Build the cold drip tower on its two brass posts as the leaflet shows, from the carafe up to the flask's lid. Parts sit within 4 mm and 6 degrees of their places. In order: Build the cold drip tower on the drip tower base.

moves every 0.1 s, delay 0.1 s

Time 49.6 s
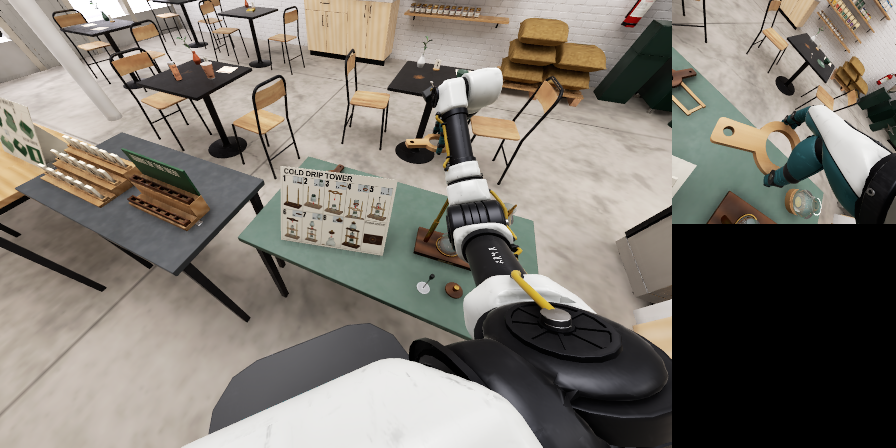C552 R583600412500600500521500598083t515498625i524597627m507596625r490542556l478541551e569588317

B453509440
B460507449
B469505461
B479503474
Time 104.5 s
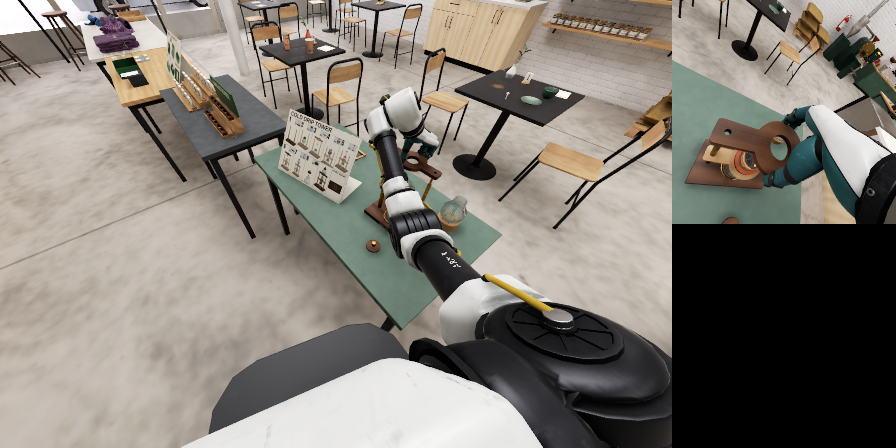C552 R565611403501600501590499543083t515498625i524596625m506596626r490543556l478542551e542596318

R499504499
R499503499
R499504498
R500504498
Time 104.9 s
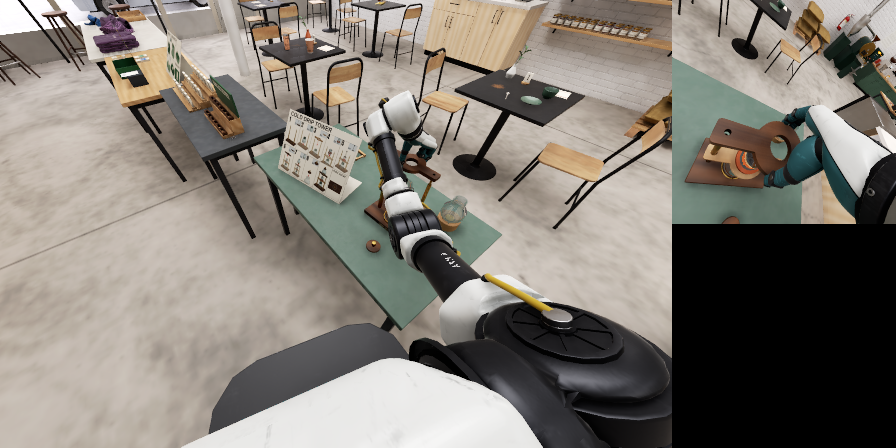C552 R564614403501600500590499543083t515498625i524596625m506596626r490543556l478542551e542596318

R500504498
R500504499
R499504499
R499504498
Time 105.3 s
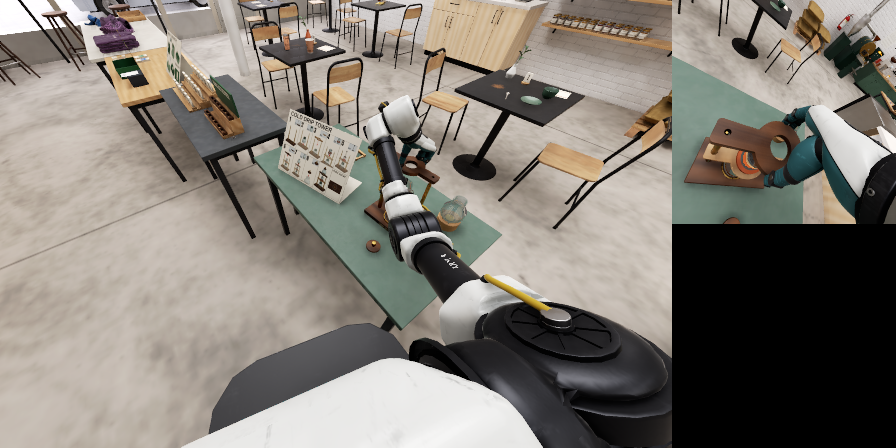C552 R564616403501600500590499543083t515498625i524596625m506596626r490543556l478542551e542597317

R499504498
R499504498
R499504498
R499504498
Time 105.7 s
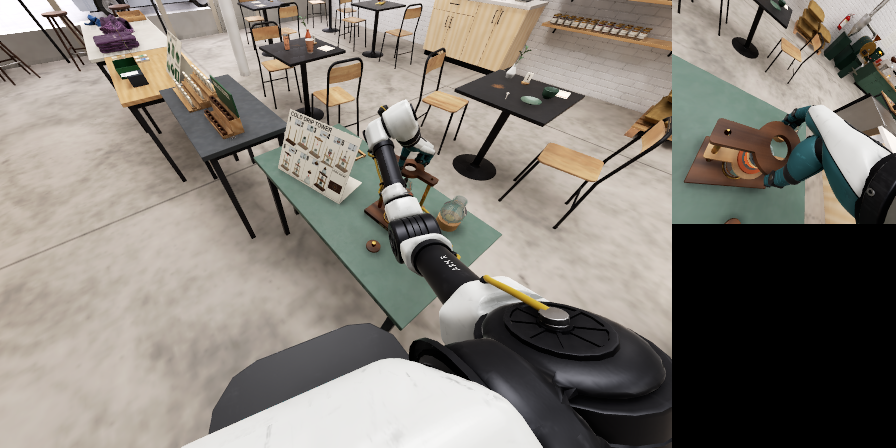C552 R564619403501600500590499543083t515498625i524596625m507596626r490543556l478542551e542598316

R499504499
R499504499
R499502498
hold
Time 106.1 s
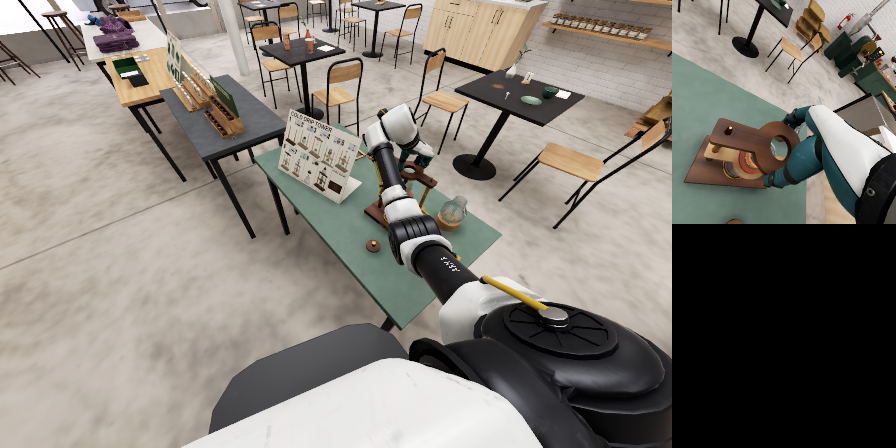C552 R564621403501600500590499543083t515498625i524596625m507596626r490543556l478542551e542599316

hold
R499498499
hold
hold
Rt503535499i499474500m499487499
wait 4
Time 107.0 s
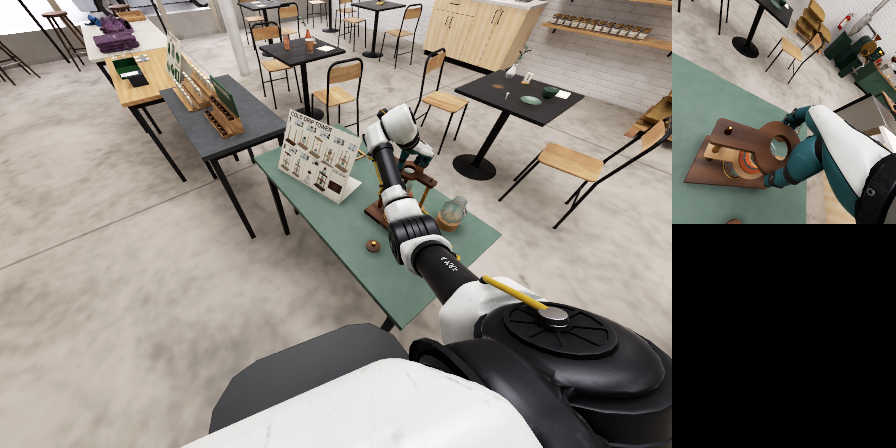C552 R564621404501600500590499543084t515497625i524596625m506597625r490543556l478542551e542599316

Rt502530500i498478501m499489500
Rt501512501i499491501m500496500
Rt500499500i500501500m500501500
Rt500497500i500503500m500503500
Rt500496500i500504500m500504500
Rt500493499i500506500m500509500r500500503l500499503
Ri500506499r500499504
Ri500505499m500505500r500498507l501498506
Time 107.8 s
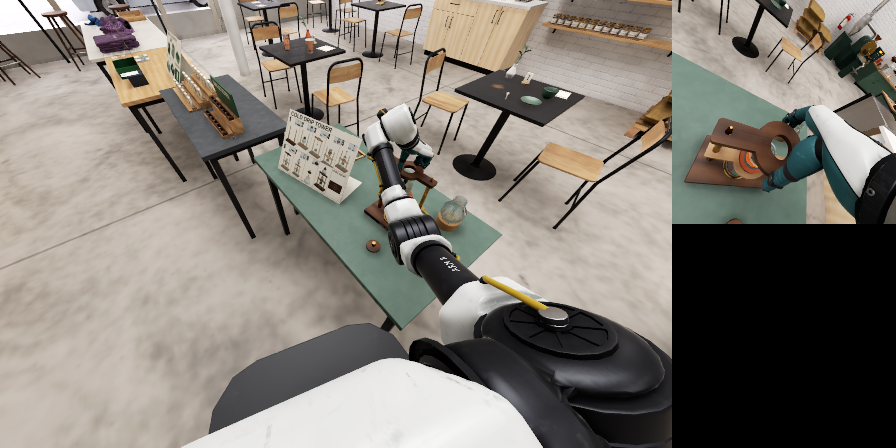C552 R564621404501600500590499543096t515491624i524603625m506604626r490542558l478541552e542599316

Rm500501500l500499503
Rt500499500i500502499r500500504l500500503
Rr500500502l500500502
Rr500500502
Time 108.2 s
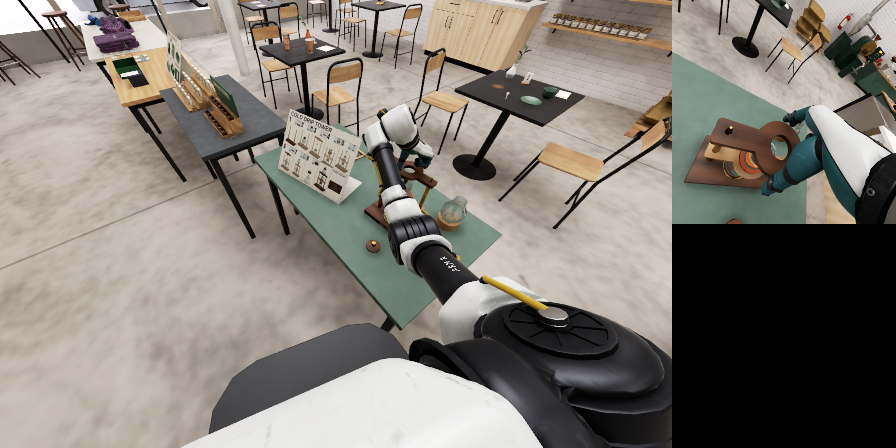C552 R564621403501600500590499543096t515488623i524604625m506607626r490541564l478540557e542599316

R500497498
R500488498r500500502l501500501
R500477498
R511468498503499501500
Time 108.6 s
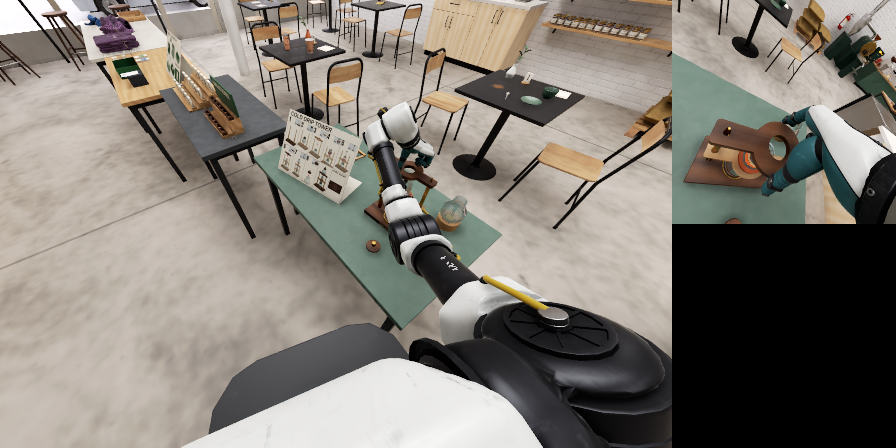C552 R564619403501600500590499543096t515488623i524602626m506607626r490541566l479540559e542598316

R525467498506499502500l500499501
R541476499508499504500
R551489500510499505500
R555502501510499506500
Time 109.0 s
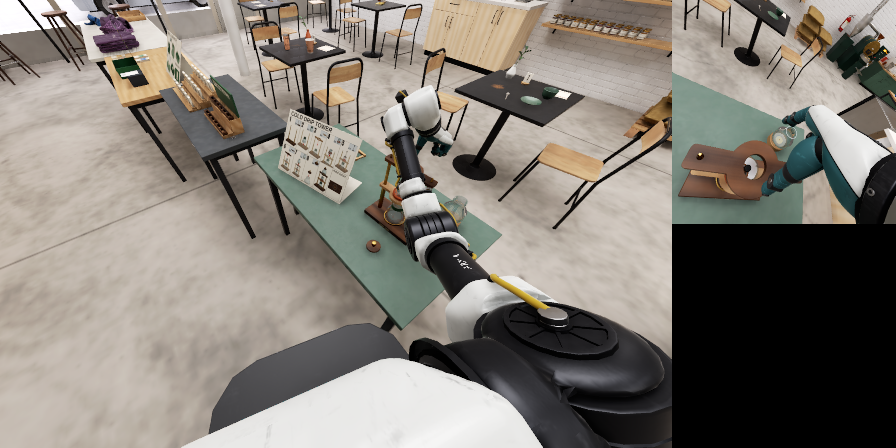C552 R576608404497600508590499544096t515488623i524602626m506607626r490541566l479539560e551597317

R554510501510499506500
R549519500510500505500
R544528498510500505500
R540535495510500505500
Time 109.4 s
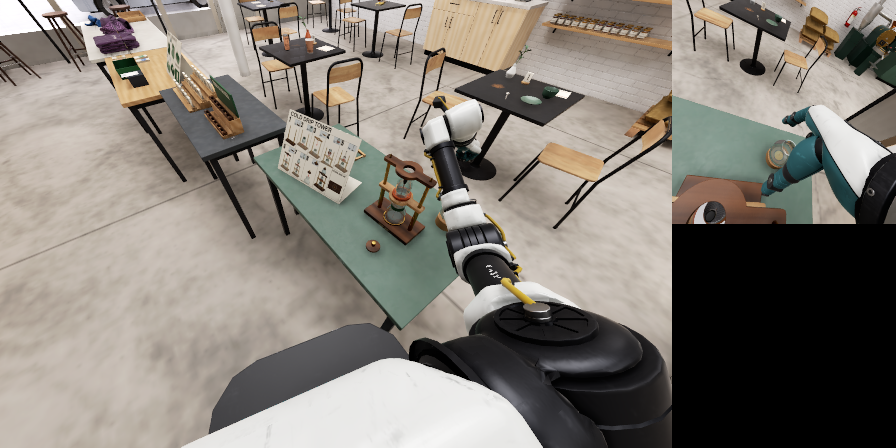C552 R596615405489597522590500544096t515488623i524602626m506607626r490541566l479539560e571598309

R538538492510500504500
R537540490509500504500
R537540488509500504500
R533536488508501504500
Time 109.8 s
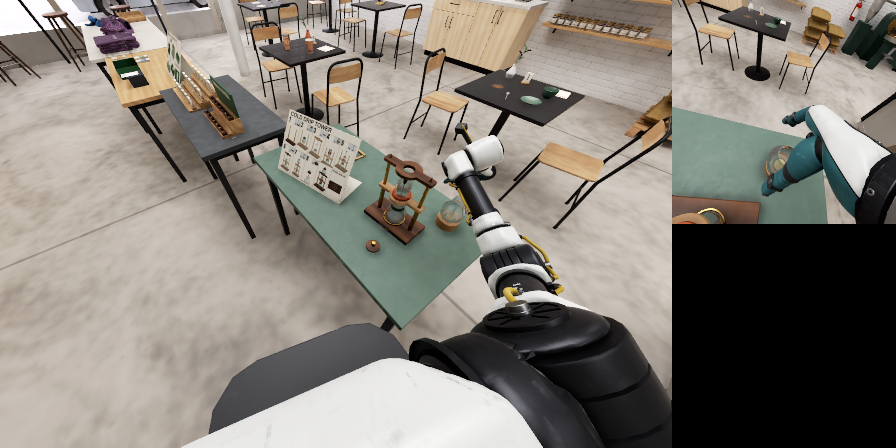C552 R612630403483593534589500545096t515488623i524602626m506607626r490541566l479539560e587599296

R528534489507501503500
R518529492505501502500
R510524495
R503514497
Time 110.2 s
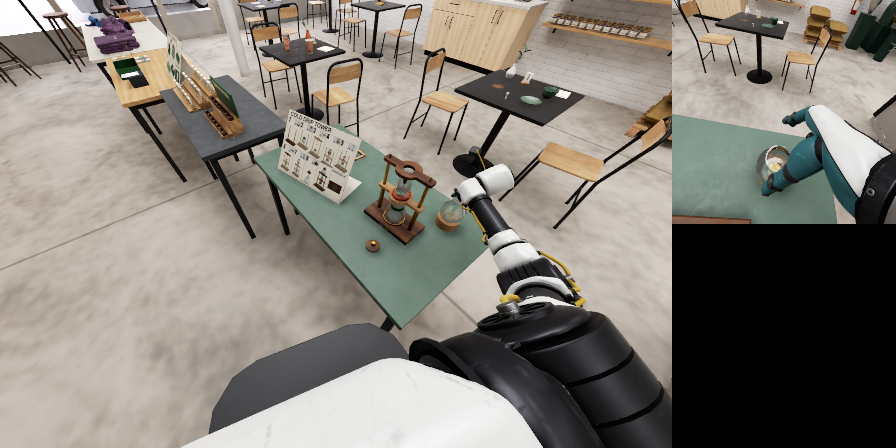C552 R622644400480589541590500544096t515488623i524602626m506607626r490541566l479539560e593599289

R499504499500500500500
R498499499
hold
hold
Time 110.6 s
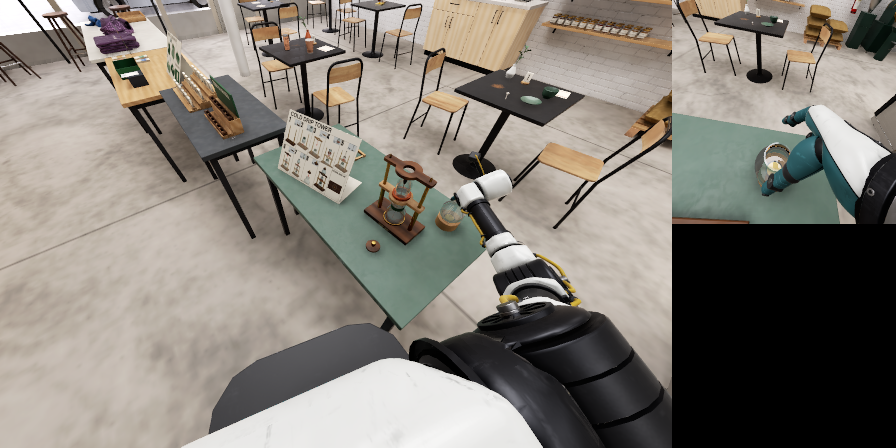C552 R622647400480589541590500544096t515488623i524602626m506607626r490541566l479539560e592600289

R499510498t500509501i500493500m500490500
R499522498t500512501i500491500m500488500
R499528498t500513501m500489500
R499522499t500511500i500492499m500489500
R498512499t500505501i500499500m500497500r500500499
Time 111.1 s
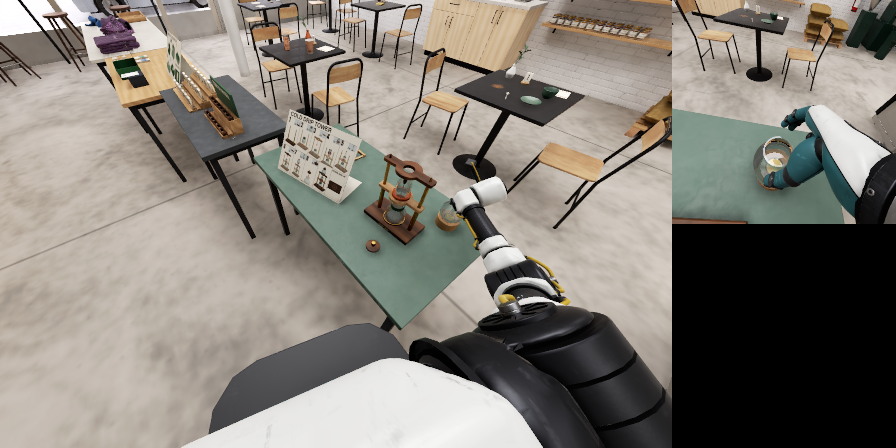C552 R622654400480589541590500544080t515500624i523593626m506596626r490541566l479539560e588603290

R498504499t501516500i500493500m500492499r500500497l500501498
Rt500504500i500499500m500498500r500499500l501500500
Rt501515499i500491500m500492499r500500499l500500499
Rt500494499i500500499m500499500r500500501l500500501
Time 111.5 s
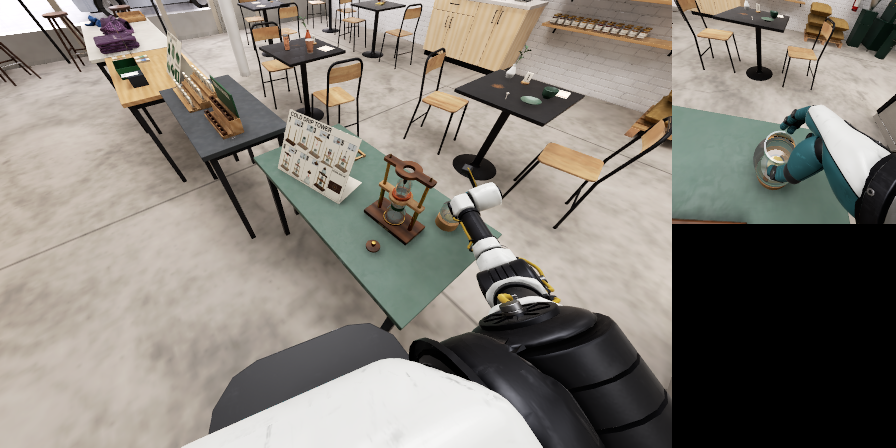C552 R622658400480589541590500544060t515513625i523587626m506588625r490540565l479539559e586604291

Rt500502500i500496500m500495500
Rt499497500i500495500m500495501
Rt500499500i500495500m500495500
Ri500495500m500495500
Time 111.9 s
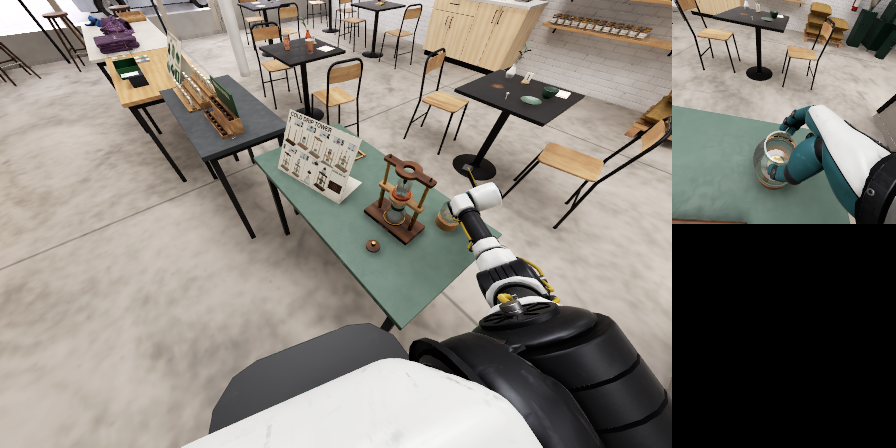C552 R622658400480589541590500544055t515513625i523582625m506583625r490540566l478539559e586604291

Ri500495500m500495500
Rm500495500
Ri500501500m500495500
Ri500502500m500495500
